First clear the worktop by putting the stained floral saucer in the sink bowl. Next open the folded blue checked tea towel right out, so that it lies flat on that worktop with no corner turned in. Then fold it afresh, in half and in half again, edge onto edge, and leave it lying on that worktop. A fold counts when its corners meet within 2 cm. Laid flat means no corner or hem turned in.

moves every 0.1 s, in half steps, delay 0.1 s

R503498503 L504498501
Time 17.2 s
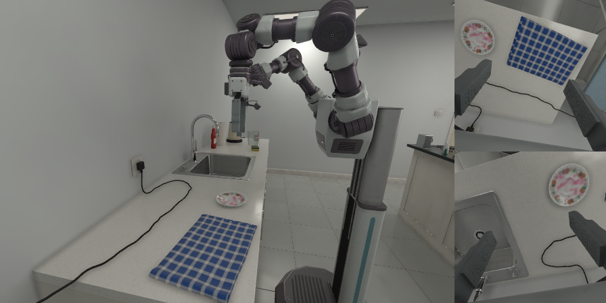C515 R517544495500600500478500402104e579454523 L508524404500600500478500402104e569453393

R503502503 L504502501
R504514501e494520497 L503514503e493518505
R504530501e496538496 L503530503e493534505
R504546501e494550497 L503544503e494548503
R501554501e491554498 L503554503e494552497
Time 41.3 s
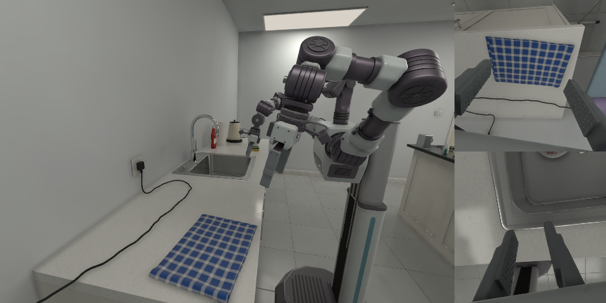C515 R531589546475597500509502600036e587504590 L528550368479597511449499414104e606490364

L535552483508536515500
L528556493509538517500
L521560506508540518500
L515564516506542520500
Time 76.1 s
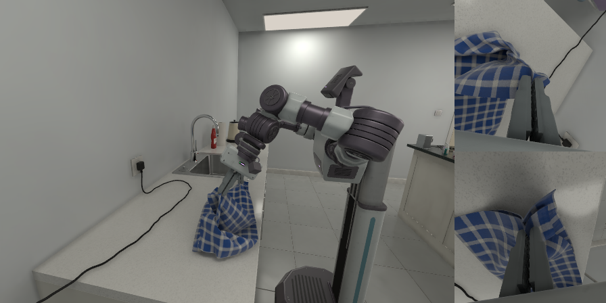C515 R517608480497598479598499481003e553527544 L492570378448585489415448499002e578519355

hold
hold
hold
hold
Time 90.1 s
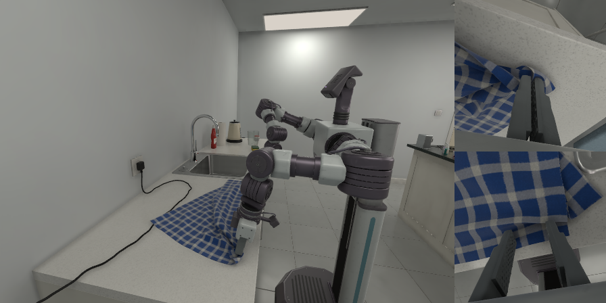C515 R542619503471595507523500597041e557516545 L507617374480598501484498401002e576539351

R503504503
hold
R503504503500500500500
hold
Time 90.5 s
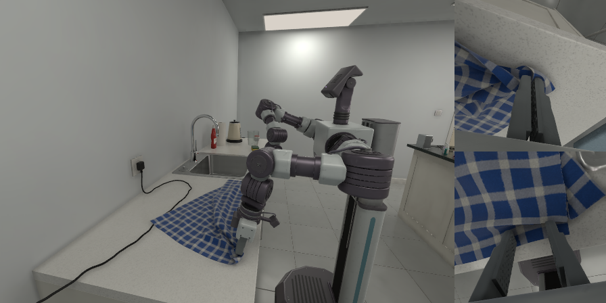C515 R542620503470595507523500597041e557516545 L507617374480598501484498401002e576539351

R501506501500500500490
R500512503500500500490
R500516503500500500490
R500514503500500500490
R500514503500500500490
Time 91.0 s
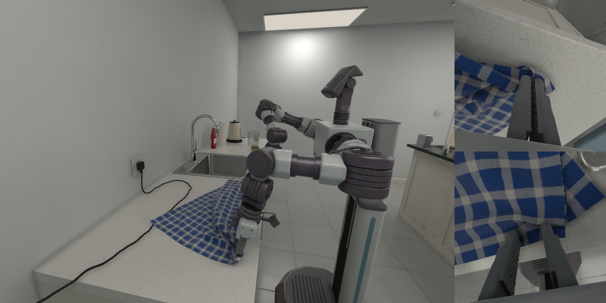C515 R542621502469595507523500597029e556517544 L507617374479598501484498401002e576539351

R500512503500500500490
R502510504501500499490
R502510504501500499493
R504508504500500500495
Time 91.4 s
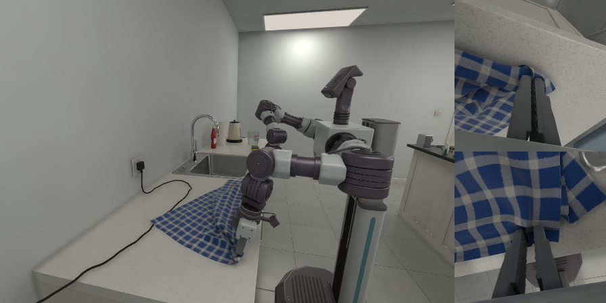C515 R541622502469595507523500597009e556517544 L507617374480598501483498401002e576539351

R504506504500500500500
hold
hold
R502488504
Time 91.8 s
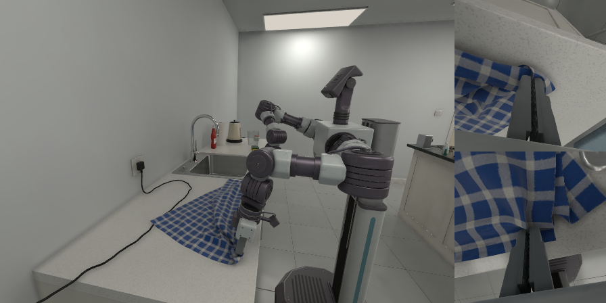C515 R541622503469595507523501597003e556518544 L507617374480598501483498401002e576539351

R499468504
R496444504
R497434506501498499500
R499436504
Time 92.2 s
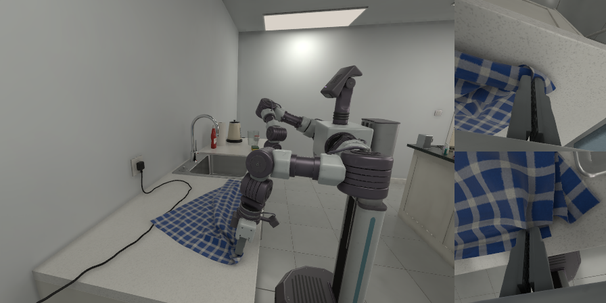C515 R541617503470595507523500597003e558513546 L507617374480598501483498401002e576539351

R499448504
R499470504
hold
hold
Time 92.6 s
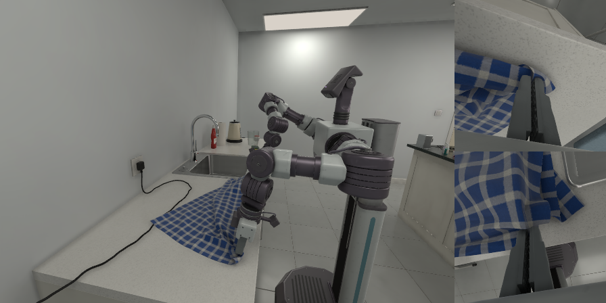C515 R540607503470595507522500598003e562506548 L507617374480598502483498401002e576539351

hold
hold
hold
R495480506502496504500 L493476505500496506500
R482458511500492508500 L482450508500494511500
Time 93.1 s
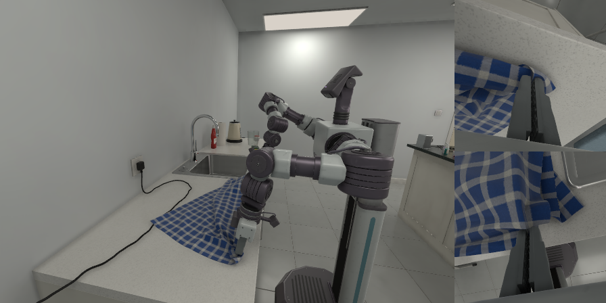C515 R540606503470595507522500598003e562506549 L507617374480598502484498401002e576539351

R467432516501488514500e531458526 L469420513498488517500
R458418519501486517500e538454532 L463400517497486521500
R453406519501484520500e544454535 L458388519497484524500e489458512
R451402518501482520500 L457384517497484524500e493450513
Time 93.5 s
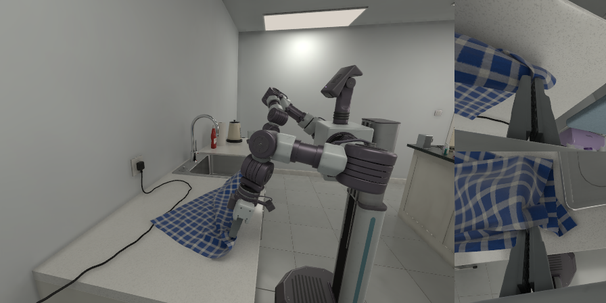C515 R532593506461592504513501599003e568499553 L501601377468595499492496400002e576536351

R451402518501482520500 L457384517497484524500e491440519
R451402518501482523500 L457384517498482526500e490438523
R453402519501484523500 L457384517498482526500e490438526
R454402517502484521500 L458384516497482524500e487440529
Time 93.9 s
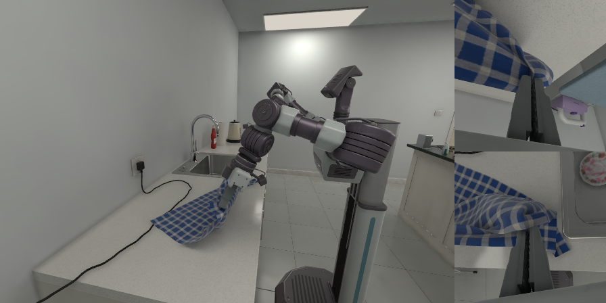C515 R522574509448585499501502600003e577492561 L492578380453588493504494400002e575525354

R453400516501482520500 L458382516495484526500e489436533
R451400518499482521500 L457382517497484527500e489438536
R451400518500486524500 L455384516497488527500e491446533
R451396518500490527500 L454382515497492530500e493456529
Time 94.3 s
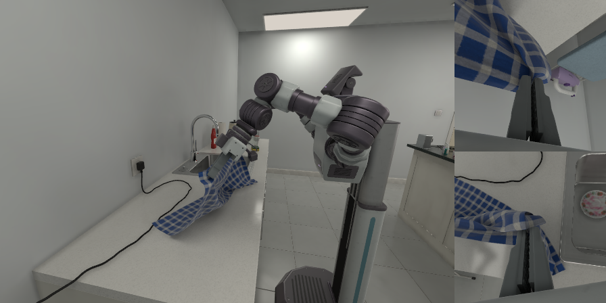C515 R512554512438578492489501599003e584488568 L483555383439578485516494402002e573513360

R450390516500496530500 L451382515496500534500e498468520
R448384515498500531500 L450380513495506538500e503480511
R448382515497504533500 L448380515493510540500e505486507
R450380516496504534500 L448380515492512541500e503490506
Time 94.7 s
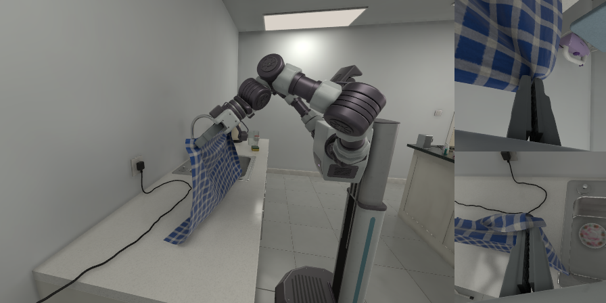C515 R502533514424564490486499599003e590485571 L472533386423562484516495401002e573506364

R448380518494504536500 L448378518492512541500
R450380519494504536500 L450380519492512541500e490506502
R450382519496504534500 L451380518495512541500
R454388517496504534500 L454388515495512538500
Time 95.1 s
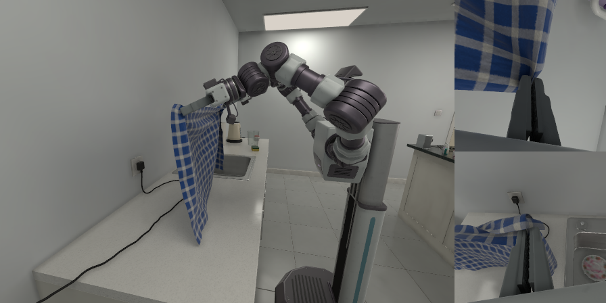C515 R491509517411545490489500599003e593483571 L462509389408538489510493401002e573504366

R464406513497504530500 L465404511494510533500
R474428511498504523500 L476426511495506526500
R488458508499502513500 L489458509496504516500
L497480506
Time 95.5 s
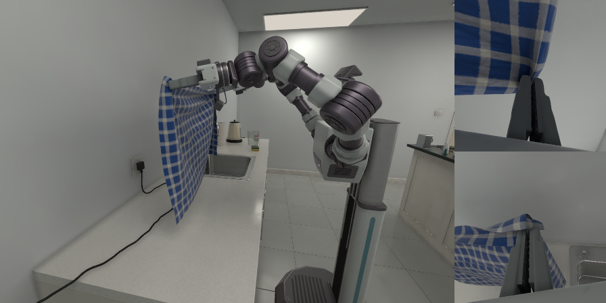C515 R484493519405530492491500600003e593482570 L455493391402520493506492400002e571505366

L501494501500500503500
hold
R504498501
hold
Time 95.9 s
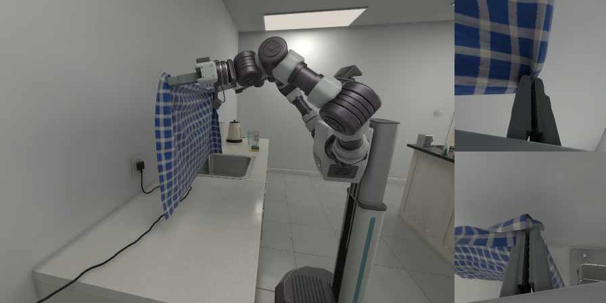C515 R483491520404528492492500600003e593482570 L454491391402517494505492400002e571505366

hold
hold
hold
hold
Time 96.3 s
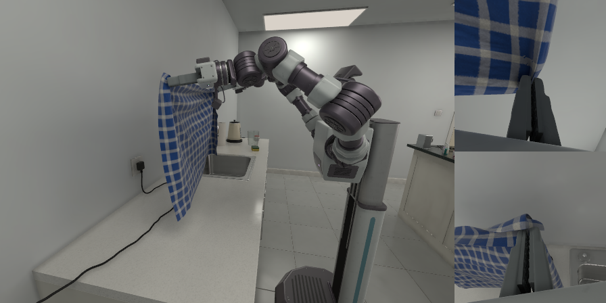C515 R483491520404528492492500600003e593482570 L454491391402517494505492400002e571505366

L504498501
hold
hold
hold
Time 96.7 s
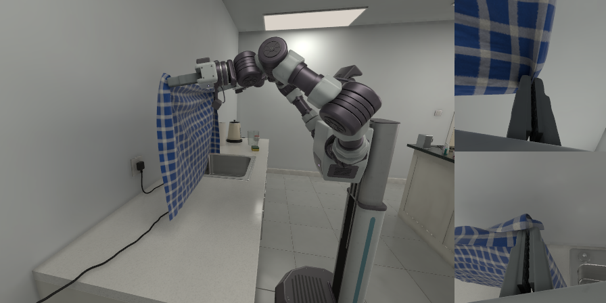C515 R483491520404528492492500600003e593482570 L454491391402517494505492400002e571505366

hold
hold
hold
hold
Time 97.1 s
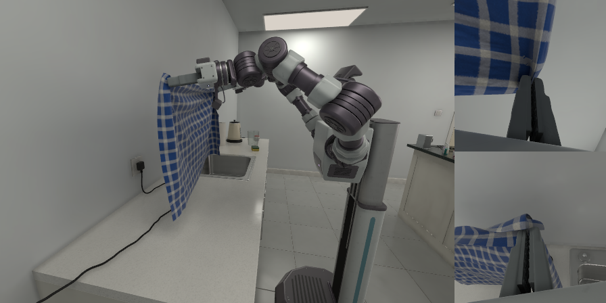C515 R483491520404528492492500600003e593482570 L454491391402517494505492400002e571505366

hold
hold
hold
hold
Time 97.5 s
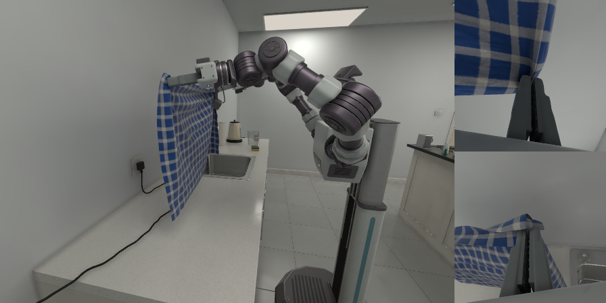C515 R483491520404528492492500600003e593482570 L454491391402517494505492400002e571505366

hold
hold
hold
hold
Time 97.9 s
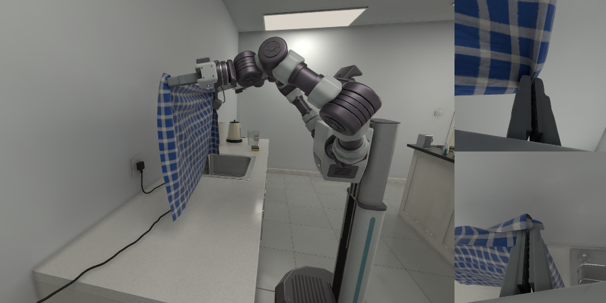C515 R483491520404528492492500600003e593482570 L454491391402517494505492400002e571505366

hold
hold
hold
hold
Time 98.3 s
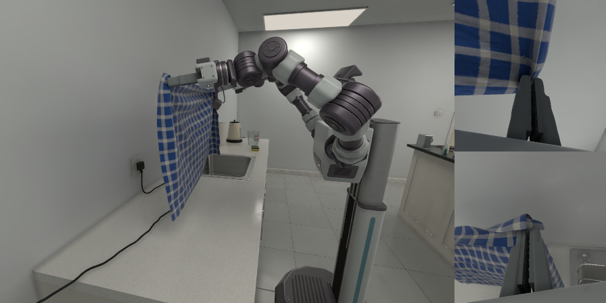C515 R483491520404528492492500600003e593482570 L454491391402517494505492400002e571505366

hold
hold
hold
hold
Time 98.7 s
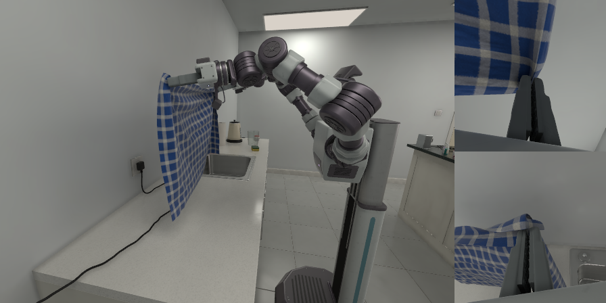C515 R483491520404528492492500600003e593482570 L454491391402517494505492400002e571505366

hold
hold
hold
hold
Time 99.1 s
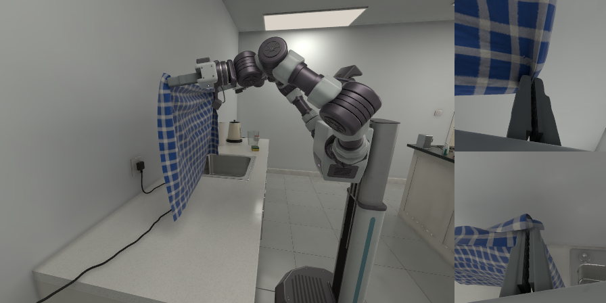C515 R483491520404528492492500600003e593482570 L454491391402517494505492400002e571505366

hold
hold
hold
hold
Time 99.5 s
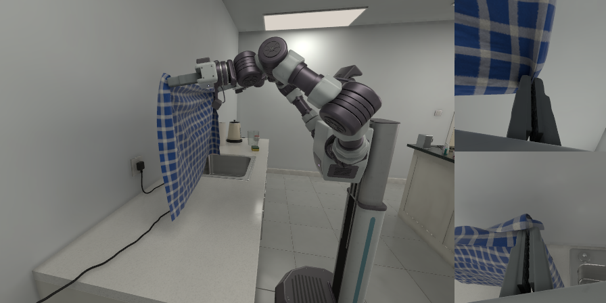C515 R483491520404528492492500600003e593482570 L454491391402517494505492400002e571505366

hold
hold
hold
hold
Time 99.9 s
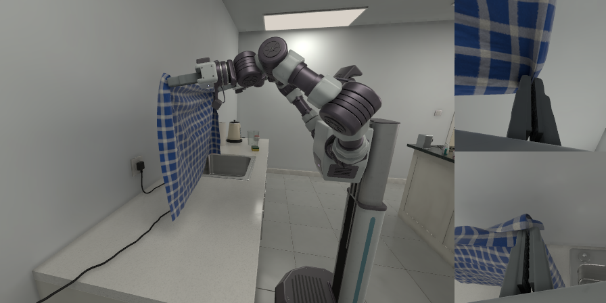C515 R483491520404528492492500600003e593482570 L454491391402517494505492400002e571505366

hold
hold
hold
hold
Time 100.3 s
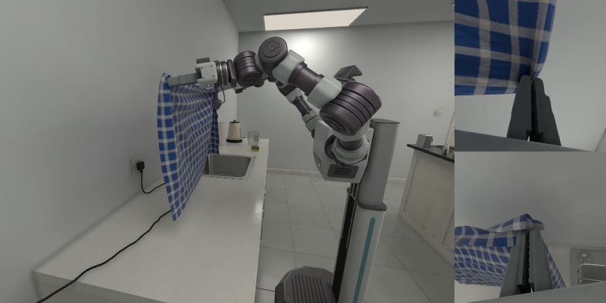C515 R483491520404528492492500600003e593482570 L454491391402517494505492400002e571505366

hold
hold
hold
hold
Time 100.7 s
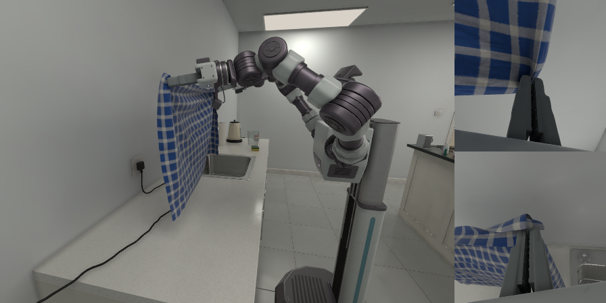C515 R483491520404528492492500600003e593482570 L454491391402517494505492400002e571505366

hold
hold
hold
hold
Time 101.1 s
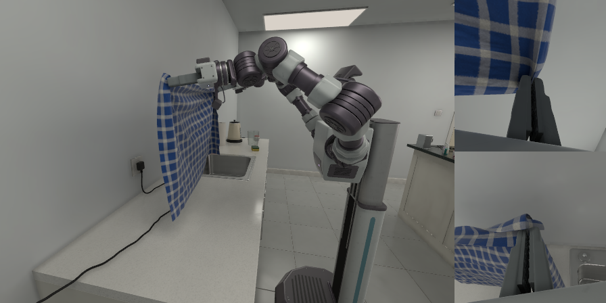C515 R483491520404528492492500600003e593482570 L454491391402517494505492400002e571505366

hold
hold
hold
R482500508500502503500 L482498508500500503500
R455500513499502504500e474512487 L457500515499500504500
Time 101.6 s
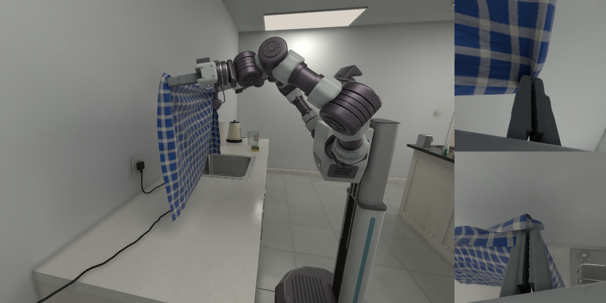C515 R483491520404528492492500600003e593482570 L454491391402517494505492400002e571505366

R423504522499504507500 L423504522499502507500e455496540
R402506527499504510500 L402506527499502510500e444498552
R392506531499506513500 L392504529499502513500e433502561
R392504531499506513500 L394504530499502513500e427508571
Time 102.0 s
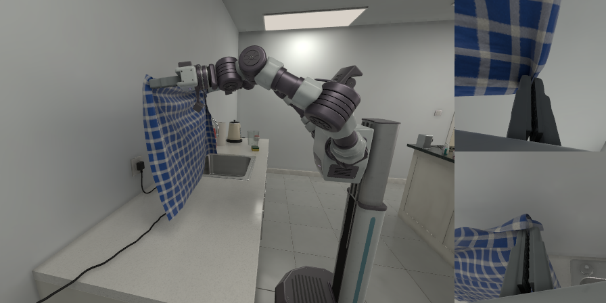C515 R467492523403523494494500600003e586485566 L438492395401512495504492400002e564505373

R404508528500506511500 L404508528498502511500e429516574
R419520523500504508500 L420520525498502509500e434524569
R451544515499502501500 L450544516499502501500e456528541
R482574508500502492500 L482572508500500494500
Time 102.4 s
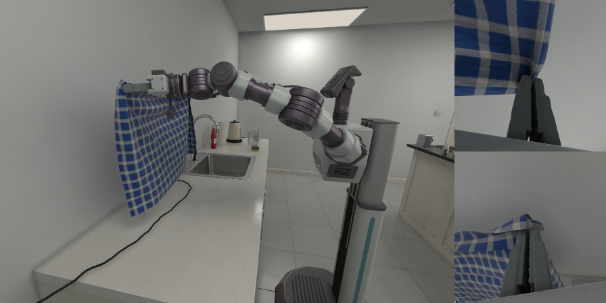C515 R447496528402518498498500600003e574493559 L418496400400507496503491400002e551507386

R513596501501500484500 L513594498501500490500
R528606496501500482500 L531606496502500486500
R539614493499498480500 L541614491502498480500e511530461
R545614492499498477500 L545614492500498476500e513522468
